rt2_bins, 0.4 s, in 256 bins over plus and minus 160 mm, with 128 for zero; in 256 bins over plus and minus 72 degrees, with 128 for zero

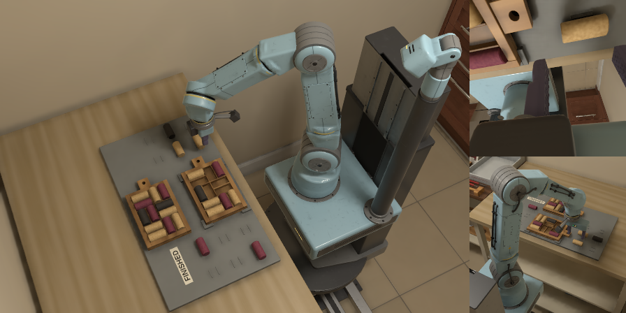R 364 -155 81, -1 0 -100, 1 -100 0, 57. Camera 703 745 1408, -25 -50 -83, -90 43 0

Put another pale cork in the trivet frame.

0 129 117 122 128 128 128 53
